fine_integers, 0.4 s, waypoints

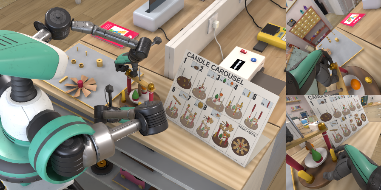R 490 59 29, 59 48 -65, 64 -77 1, 51, tips 23 3 125, 20 93 126, 6 44 73, -9 41 65, -21 39 58. L 535 165 139, 0 0 -100, 11 -99 0, 10, tips 18 -29 106, 18 -65 106, 6 -43 73, -10 -40 64, -21 -39 58. Base. Camera -289 -935 1277, 47 57 -68, 77 -64 -1
48958,5852,2947,-24654,-9081,-11446,5051,2261,287,12474,1980,9324,12567,615,4352,7271,-946,4064,6484,-2135,3919,5837,53505,16492,13893,31338,1776,-18,1028,1767,-2872,10591,1775,-6480,10601,646,-4320,7272,-976,-4037,6421,-2119,-3927,5816,0,0,0

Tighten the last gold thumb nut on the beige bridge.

48860,5763,1913,-24775,-9037,-11100,4857,1535,287,12470,1483,9122,12557,619,4359,7130,-948,4066,6501,-2114,3920,5839,53801,16776,13862,29228,-11466,21,0,1842,-3996,10173,1878,-5554,10295,652,-4321,6873,-973,-4028,6025,-2019,-3927,5516,41,21,1
